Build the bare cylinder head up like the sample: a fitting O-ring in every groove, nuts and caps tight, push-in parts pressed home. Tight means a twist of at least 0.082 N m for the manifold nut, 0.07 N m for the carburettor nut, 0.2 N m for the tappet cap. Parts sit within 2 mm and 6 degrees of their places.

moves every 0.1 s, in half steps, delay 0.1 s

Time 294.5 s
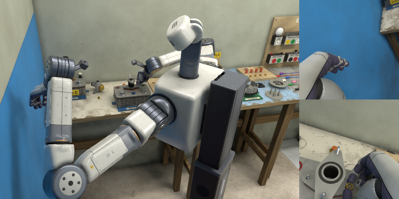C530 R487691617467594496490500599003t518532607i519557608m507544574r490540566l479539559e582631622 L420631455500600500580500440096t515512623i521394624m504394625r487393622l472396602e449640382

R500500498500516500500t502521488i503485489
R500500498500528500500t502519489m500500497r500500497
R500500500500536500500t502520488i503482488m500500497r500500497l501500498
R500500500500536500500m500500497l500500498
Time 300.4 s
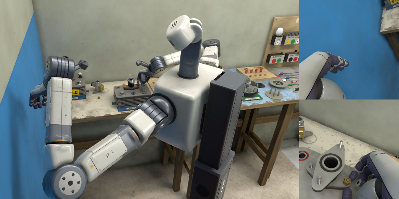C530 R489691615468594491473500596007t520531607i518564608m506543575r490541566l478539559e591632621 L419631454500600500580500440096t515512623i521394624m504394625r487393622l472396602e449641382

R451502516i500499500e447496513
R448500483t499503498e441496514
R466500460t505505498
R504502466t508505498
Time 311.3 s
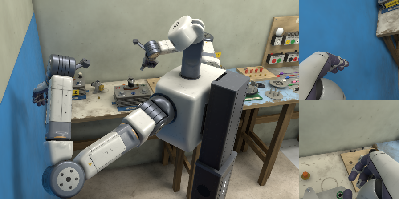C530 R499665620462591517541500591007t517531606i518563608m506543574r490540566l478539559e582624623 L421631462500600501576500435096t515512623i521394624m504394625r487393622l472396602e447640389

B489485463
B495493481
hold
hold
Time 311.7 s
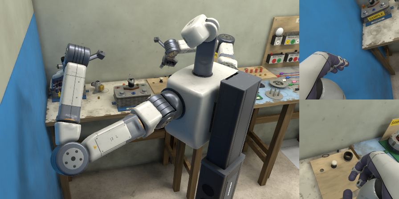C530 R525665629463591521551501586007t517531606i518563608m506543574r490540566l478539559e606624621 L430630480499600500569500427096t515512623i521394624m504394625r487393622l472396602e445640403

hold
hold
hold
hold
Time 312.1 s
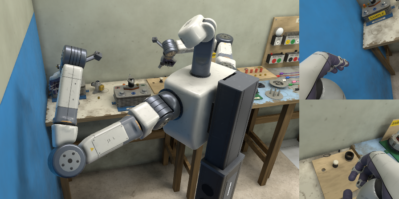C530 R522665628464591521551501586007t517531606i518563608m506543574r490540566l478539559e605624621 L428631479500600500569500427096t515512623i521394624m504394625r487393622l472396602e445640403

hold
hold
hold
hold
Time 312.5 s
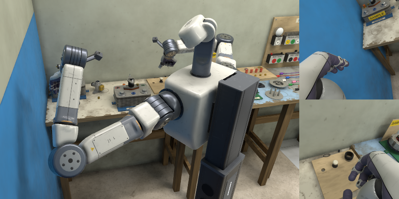C530 R522665628464591521551500586007t517531606i518563608m506543574r490540566l478539559e605624621 L428631479500600500569500427096t515512623i521394624m504394625r487393622l472396602e445640403

R496486499500498498500t500497500i499502500
R486474498501494496500
R462478496503486492500
R436492493504478489500
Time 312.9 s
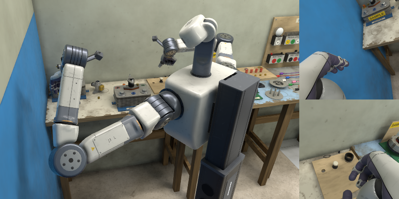C530 R522662628465591521550500587010t517529606i517565608m506543574r490540566l478539559e604623621 L428630480500600500569500427096t515512623i521394624m504394625r487393622l472396602e445640403

R413508489504472487500
R398522489505468485500e410490503
R391528487507464483500
R391530485507462483500
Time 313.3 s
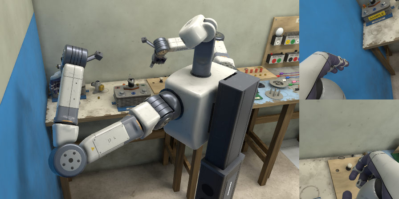C530 R503664626471594517530492595011t517528606i517565608m506543574r490540566l478539559e585621622 L428631480500600500569500427096t515512623i521394624m504394625r487393622l472396602e445640403

R391530485505462485500
R391532487502462486500
R389530487502462486500e414500481
R389532487502462486500
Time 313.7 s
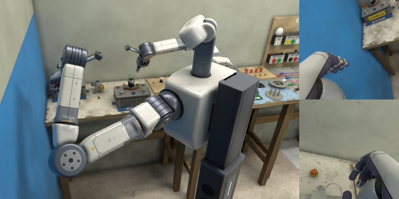C530 R484669623477596513506488599011t517528606i517565608m506543574r490540566l478539559e571622621 L428630479500600500569500427096t515512623i521394624m504394625r487393622l472396602e445640403

R389530487502462486500
R391532487500462486500
R391532487500462488500
R391534487500462488500e423518462
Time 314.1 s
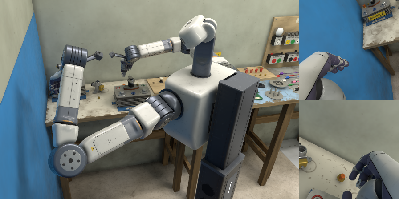C530 R462676620485598509479488597011t517528606i517565608m506543574r490540566l478539559e554623616 L428631479500600500569500427096t515512623i521394624m504394625r487393622l472396602e445640403

R393540488500460488500e422516456
R396550488498460489500
R410564491496462489500
R426576491495462491500
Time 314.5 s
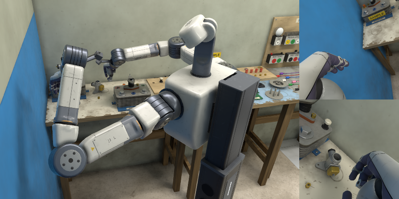C530 R438685617493600504449493586011t517528606i517565608m506543574r490540566l478539559e535630604 L428631479500600500569500427096t515512623i521394624m504394625r487393622l472396602e445640403

R450580495497466491500
R470578499497472493500
R486562500497480495500
R494546501498484498500
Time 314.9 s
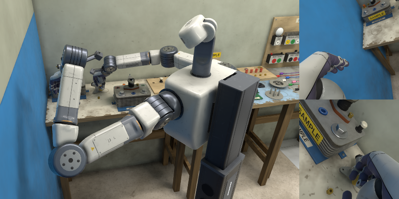C530 R429699616499600501433498574011t517528606i517565608m506543574r490540566l478539559e529638599 L428631480500600500569500427096t515512623i521394624m504394625r487393622l472396602e445640403

R498524502
hold
hold
hold
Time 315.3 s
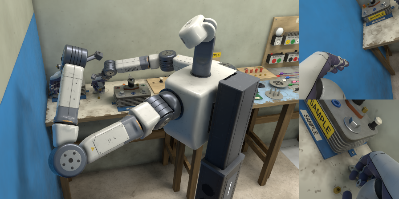C530 R428705616500600500428500569011t517528606i517565608m506543574r490540566l478539559e529642598 L428631479500600500569500427096t515512623i521394624m504394625r487393622l472396602e445640403

R500516500500506500500
R500532500500510500500e490510488
R500544498498512500500
R500542498500510500500
R502536500500506500500
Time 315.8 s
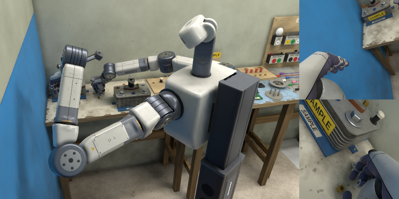C530 R428710616500600500431500573011t517528606i517565608m506543574r490540566l478539559e527644596 L428631480500600500569500427096t515512623i521394624m504394625r487393622l472396602e445640403

R500522500
R500510500
hold
R500500500
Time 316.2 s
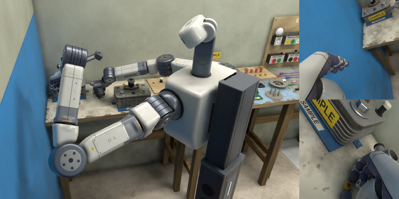C530 R429716616500600500433500574011t517528606i517565608m506543574r490540566l478539559e526647594 L428630480500600500569500427096t515512623i521394624m504394625r487393622l472396602e445640403

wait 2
Rt501505500i501495500
hold
Ri501494500
Rt500502500i501494500
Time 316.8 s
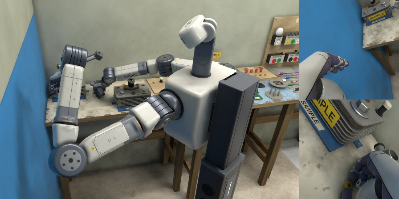C530 R429716616500600500433500574005t518532606i518561608m506543574r490540566l478539559e526647594 L428631479500600500569500427096t515512623i521394624m504394625r487393622l472396602e445640403

Ri500495500
Rt500498500
Rt500500499i500498498l501500500
Rt500504498i501496497m500500497r500500497l501501498
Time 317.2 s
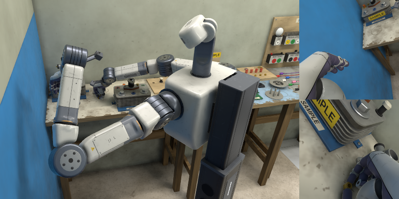C530 R429716616500600500433500574003t518531607i518557608m506543574r490540566l478539559e526647594 L428631479500600500569500427096t515512623i521394624m504394625r487393622l472396602e445640403

Rt500507496i501495496
Rt501506497m500500497r500500497l501500497
Rt500506498i501493497m500500497r500500497l501500498
Rm500500497r500500497l500500498
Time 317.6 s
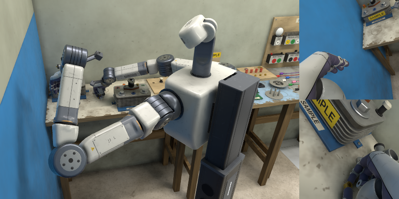C530 R429716616500600500433500574001t518534605i519557608m506543571r490540563l479540557e526647594 L428631479500600500569500427096t515512623i521394624m504394625r487393622l472396602e445640403

Rm500500497r500500497l500500498
Rt501506497m500500497r500500497l500500498
hold
Rm500500497r500501497l500501498
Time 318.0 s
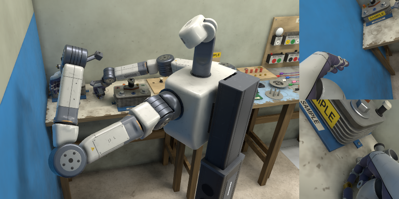C530 R429716616500600500433500574001t518534606i518556608m507543567r490540559l479540554e526647594 L428631479500600500569500427096t515512623i521394624m504394625r487393622l472396602e445640403

R500494500
R500488500
R500480500m500501498r500501499l500501499
R502478500
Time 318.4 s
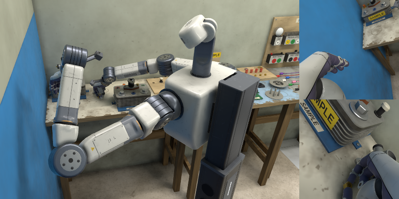C530 R429714616500600500433500574001t518534606i518557608m507544564r490541557l478541552e527646595 L428631479500600500569500427096t515512623i521394624m504394625r487393622l472396602e445640403

R502476500
R502476500m500501499r499501499l500501499
R500484502
hold
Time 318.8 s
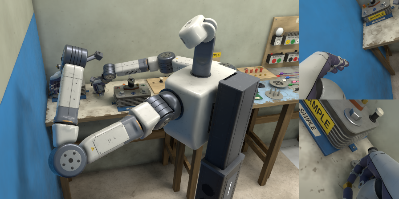C530 R429709616500600500433500574001t518534606i518557608m507545563r490542556l478542551e527644596 L428631479500600500569500427096t515512623i521394624m504394625r487393622l472396602e445640403

hold
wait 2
R500494500500494500500
R502490500500486500500
R504484501500478500500
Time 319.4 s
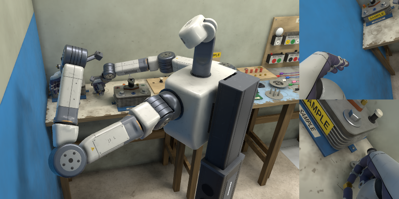C530 R429709616500600500432500574002t518534606i518557608m507545562r490542556l478542551e528643597 L428631479500600500569500427096t515512623i521394624m504394625r487393622l472396602e445640403

R504480499500472500500
R508476499500468502500e526484527
R513474498500462502500e529482531
R516474499500460500500
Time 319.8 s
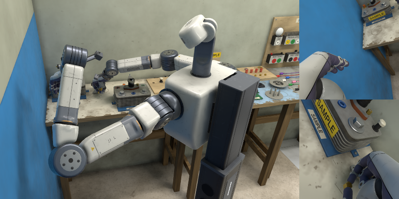C530 R430705616500600500420500560002t518534606i518557608m507545562r490542556l478542551e532642601 L428630479500600500569500427096t515512623i521394624m504394625r487393622l472396602e445641403

R519476497498460500500
R519476497498460500500
R520478499500460500500
R523480498500458502500
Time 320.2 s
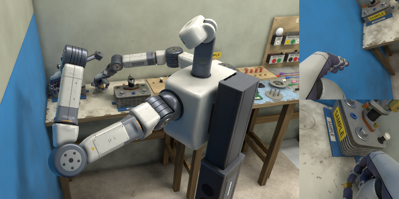C530 R433700615500600500407500535002t518534606i518557608m507545562r490542556l478542551e538640607 L428630480500600500569500427096t515512623i521394624m504394625r487393622l472396602e445640403

R525482498500458502500
R525482498500458500500
R525482498500458500500
R525484496500460500500
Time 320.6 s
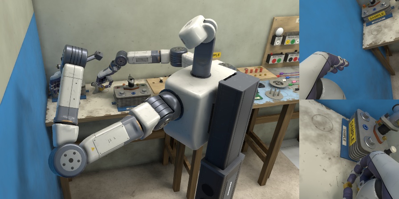C530 R438696615499600500400499507002t518534606i518557608m507545562r490542556l478542551e544641610 L428630480500600500569500427096t515512623i521394624m504394625r487393622l472396602e445640403

R525486496500460500500
R525486496500460500500e509500506
R527486498500458500500
R527484498500458500500
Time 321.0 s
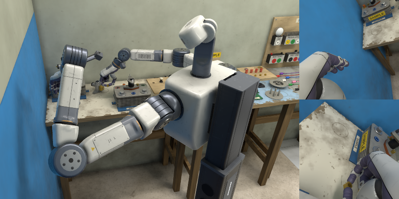C530 R443693614499600500402499479002t518534606i518557608m507545562r490542556l478542551e548642612 L428630480500600500569500427096t515512623i521394624m504394625r487393622l472396602e445640403

R527488497500458500500
R527488497500460500500
R527486498500460500500
R527486498500460500500
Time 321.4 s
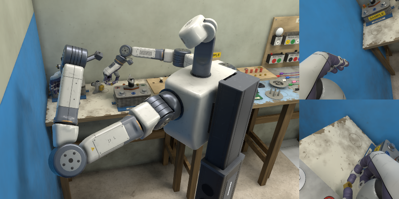C530 R449690613499600500412499452002t518534606i518557608m507545562r490542556l478542551e548643612 L428631479500600500569500427096t515512623i521394624m504394625r487393622l472396602e445640403

R527488497500458500500
R527488497500458500500
R527486497500460500500
R527486497500460500500
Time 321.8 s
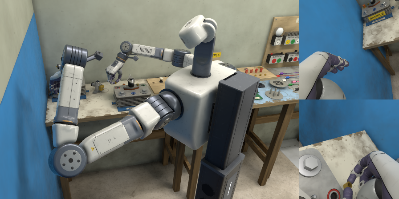C530 R454687613498600499430498429002t518534606i518557608m507545562r490542556l478542551e547643612 L428631479500600500569500427096t515512623i521394624m504394625r487393622l472396602e445640403

R527488497500460500500e487488494
R525486496500458500500e483482491
R527486497500460500500
R527488497500460500500t500505497i502492495r500501500
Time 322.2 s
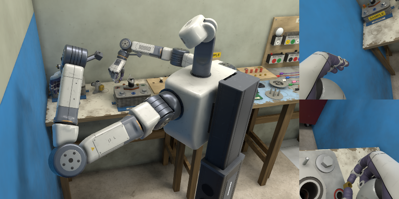C530 R460685612498600499453498412002t518534606i518557608m507545562r490542556l478542551e545641611 L428630480500600500569500427096t515512623i521394624m504394625r487393622l472396602e445640403

R527490497500460500500
R527490497502458500500
R527494497502460500500
R521504497500462498500
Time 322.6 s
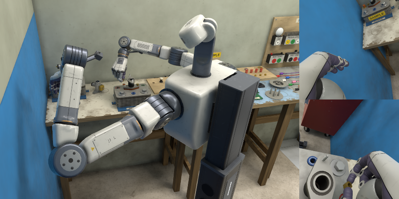C530 R466682612497600499484499401002t518534606i519556608m507545562r490543556l478542551e542639609 L428631480500600500569500427096t515512623i521394624m504394625r487393622l472396602e445640403

R514514498500466498500
R506518499500472500500
R502518500500478500500
R500516500
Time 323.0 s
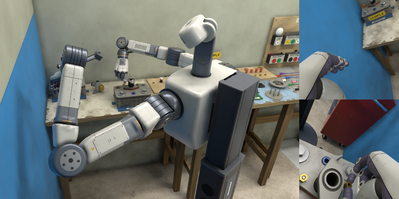C530 R468685611498600498506498400002t518534606i519556608m507545562r490543556l478542551e537639605 L428631479500600500569500427096t515512623i521394624m504394625r487393622l472396602e445640403

R500512500
R500508500
hold
hold
